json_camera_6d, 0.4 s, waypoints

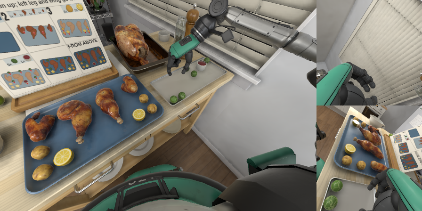R 79 -141 468, -2 58 82, -97 18 -15, 27, tips 15 17 124, 15 76 125, 6 44 74, -10 40 66, -22 39 60. L -255 -275 224, 44 -31 85, -26 86 45, 14, tips 15 -32 124, 24 -62 125, 6 -61 125, -10 -40 66, -21 -39 60. Base. Head -14 49. Camera 413, 2 -57 -82
{"right": {"position": [0.079, -0.141, 0.468], "rotation": [0.233, 0.799, -0.555, -0.972, 0.177, -0.154], "gripper": 0.027, "thumb": [0.015, 0.017, 0.124], "index": [0.015, 0.076, 0.125], "middle": [0.006, 0.044, 0.074], "ring": [-0.010, 0.040, 0.066], "little": [-0.022, 0.039, 0.060]}, "left": {"position": [-0.255, -0.275, 0.224], "rotation": [0.860, 0.417, -0.294, -0.263, 0.856, 0.446], "gripper": 0.014, "thumb": [0.015, -0.032, 0.124], "index": [0.024, -0.062, 0.125], "middle": [0.006, -0.061, 0.125], "ring": [-0.010, -0.040, 0.066], "little": [-0.021, -0.039, 0.060]}, "base": [0.000, 0.000, 0.000], "head": [-0.250, 0.864]}

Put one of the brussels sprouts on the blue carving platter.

{"right": {"position": [0.182, -0.228, 0.532], "rotation": [-0.148, 0.811, -0.565, -0.989, -0.134, 0.066], "gripper": 0.028, "thumb": [0.015, 0.017, 0.124], "index": [0.015, 0.076, 0.125], "middle": [0.006, 0.044, 0.075], "ring": [-0.010, 0.040, 0.066], "little": [-0.021, 0.039, 0.060]}, "left": {"position": [-0.256, -0.275, 0.224], "rotation": [0.860, 0.417, -0.294, -0.263, 0.856, 0.446], "gripper": 0.015, "thumb": [0.015, -0.032, 0.124], "index": [0.024, -0.061, 0.125], "middle": [0.006, -0.062, 0.125], "ring": [-0.010, -0.040, 0.066], "little": [-0.021, -0.039, 0.060]}, "base": [0.000, 0.000, 0.000], "head": [-0.250, 0.864]}
